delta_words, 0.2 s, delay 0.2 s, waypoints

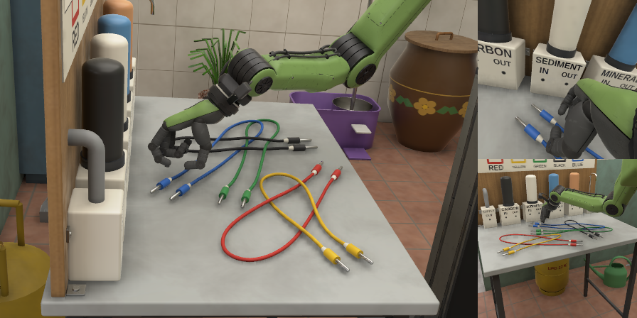R -65 511 1053, -7 94 -34, -99 -2 15, 12, tips 17 28 106, 17 67 108, 6 43 74, -10 40 66. Base. Camera 1317, 4 41 91, 100 -9 0

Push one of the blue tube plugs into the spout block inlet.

R left 5 down 5 near 1 tipaway 0t500500500i500500500m500500501r500500501 B500500500
